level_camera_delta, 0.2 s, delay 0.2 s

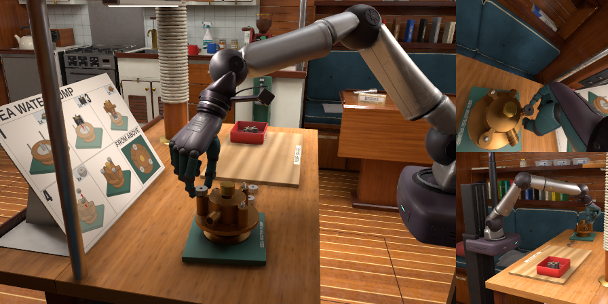R -51 320 652, -1 100 0, -56 -1 -83, 18, tips 15 24 125, 15 69 125, 6 43 74, -10 40 66, -22 39 59. Base. Camera 432, 0 36 93, 100 -1 0

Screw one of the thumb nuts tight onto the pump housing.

R502500499501500499482t500512500i501490501m499500500r500500499l500500500 B500500500
